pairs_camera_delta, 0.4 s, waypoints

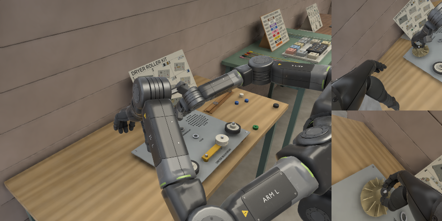R 2 104 1141, -1 85 53, -92 -22 33, 23, tips 15 27 124, 24 66 125, 6 63 125, -11 43 56, -22 42 51. L -77 77 772, 1 85 53, 58 42 -70, 96, tips 15 12 123, 21 -106 124, 4 -106 125, -13 -107 122, -28 -104 102. Base. Camera 774, -1 -85 -52

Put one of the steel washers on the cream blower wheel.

R: position x=+1 y=+1 z=+1 rotation rx=+0.0 ry=+0.0 rz=-0.1 grip=+13 thumb thumb_x=+0 thumb_y=-7 thumb_z=+0 index index_x=+0 index_y=+8 index_z=+0 middle middle_x=+0 middle_y=+9 middle_z=+0 ring ring_x=+0 ring_y=-1 ring_z=+3 little little_x=+0 little_y=-1 little_z=+1 | L: position x=+0 y=+0 z=+0 rotation rx=+0.0 ry=+0.0 rz=+0.1 | base forward=+0 left=+0 turn_left=+0.0
